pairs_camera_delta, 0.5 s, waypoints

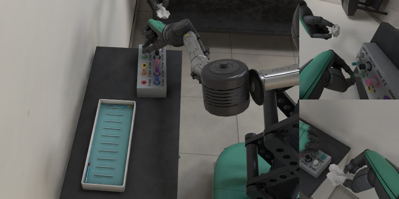R 30 -307 1392, 4 89 46, -99 10 -11, 8, tips 11 30 125, 24 53 126, 5 51 128, -10 43 56, -22 42 51. L -13 -166 1314, -66 46 60, -1 79 -62, 0, tips 16 -36 124, 16 -55 126, 6 -44 65, -10 -42 57, -21 -41 52. Base. Camera 960, 0 -66 -75

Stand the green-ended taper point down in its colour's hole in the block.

R: position x=+0 y=+0 z=+0 grip=-8 thumb thumb_x=+5 thumb_y=+20 thumb_z=-5 index index_x=-3 index_y=-8 index_z=-3 middle middle_x=+0 middle_y=-12 middle_z=-6 ring ring_x=+0 ring_y=+0 ring_z=+0 little little_x=+1 little_y=+0 little_z=+1 | L: position x=+0 y=+9 z=+9 rotation rx=+0.0 ry=+0.0 rz=+0.1 thumb thumb_x=+1 thumb_y=-6 thumb_z=-2 index index_x=+1 index_y=+6 index_z=-2 middle middle_x=+0 middle_y=+0 middle_z=+0 ring ring_x=+0 ring_y=+0 ring_z=-1 little little_x=+0 little_y=+0 little_z=+0 | base forward=+0 left=+0 turn_left=+0.0
